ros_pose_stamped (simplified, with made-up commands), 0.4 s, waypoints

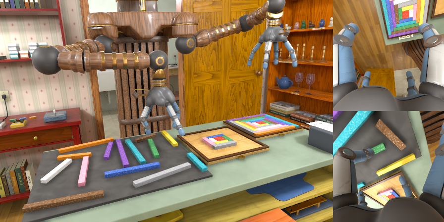R 544 -73 73, 1 0 -100, -24 97 0, 110, tips 0 -65 179, 146 0 157, 0 65 179, -146 0 157. L 465 553 297, 0 0 -100, 57 -82 0, 195, tips 0 110 179, 110 0 179, 0 -110 179, -110 0 179. Camera 1461 -349 418, -91 30 -27, 32 95 -4
right_pose: {position: {x: 0.5444, y: -0.0734, z: 0.0728}, orientation: {x: -0.121, y: 0.993, z: 0.001, w: 0.005}}
right_gripper: {position: 0.1105}
right_thumb: {thumb_x: 0.0000, thumb_y: -0.0652, thumb_z: 0.1791}
right_index: {index_x: 0.1457, index_y: 0.0000, index_z: 0.1573}
right_middle: {middle_x: 0.0001, middle_y: 0.0648, middle_z: 0.1791}
right_ring: {ring_x: -0.1461, ring_y: 0.0000, ring_z: 0.1574}
left_pose: {position: {x: 0.4649, y: 0.5530, z: 0.2974}, orientation: {x: 0.954, y: 0.299, z: 0.000, w: 0.001}}
left_gripper: {position: 0.1954}
left_thumb: {thumb_x: 0.0000, thumb_y: 0.1097, thumb_z: 0.1788}
left_index: {index_x: 0.1098, index_y: 0.0000, index_z: 0.1788}
left_middle: {middle_x: 0.0000, middle_y: -0.1097, middle_z: 0.1789}
left_ring: {ring_x: -0.1098, ring_y: 0.0000, ring_z: 0.1788}

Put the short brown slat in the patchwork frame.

right_pose: {position: {x: 0.4952, y: -0.1354, z: 0.0544}, orientation: {x: -0.163, y: 0.987, z: -0.003, w: 0.000}}
right_gripper: {position: 0.1113}
right_thumb: {thumb_x: 0.0000, thumb_y: -0.0654, thumb_z: 0.1792}
right_index: {index_x: 0.1452, index_y: 0.0000, index_z: 0.1578}
right_middle: {middle_x: 0.0001, middle_y: 0.0653, middle_z: 0.1791}
right_ring: {ring_x: -0.1460, ring_y: 0.0000, ring_z: 0.1578}
left_pose: {position: {x: 0.4650, y: 0.5532, z: 0.2972}, orientation: {x: 0.954, y: 0.299, z: -0.001, w: 0.001}}
